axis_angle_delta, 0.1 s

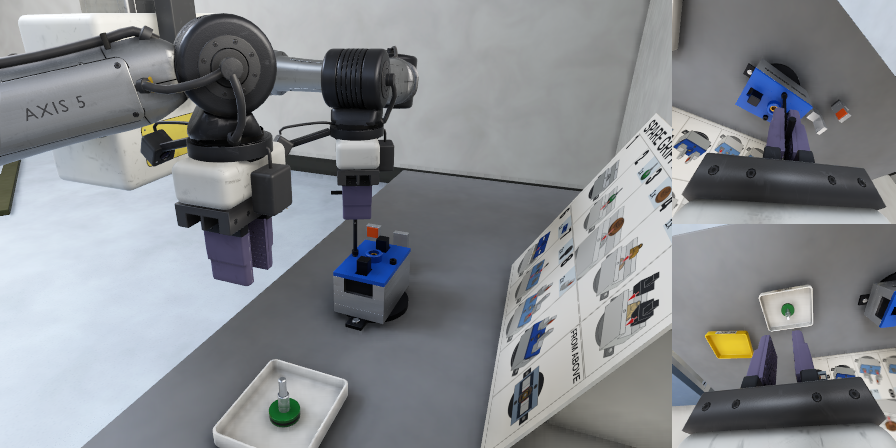R 463 -367 185, 0 0 -100, -1 100 0, 22. L 477 -115 146, 0 0 -100, -40 92 0, 5. Base. Camera 701 -684 390, -38 83 -40, 91 40 -2

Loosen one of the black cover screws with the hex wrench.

right position: -0.1 0.0 0.0; rotation: -0.20 0.98 0.00 0.1
left position: -0.2 0.1 -0.2; rotation: 0.00 0.00 1.00 29.0; gripper: 0.0
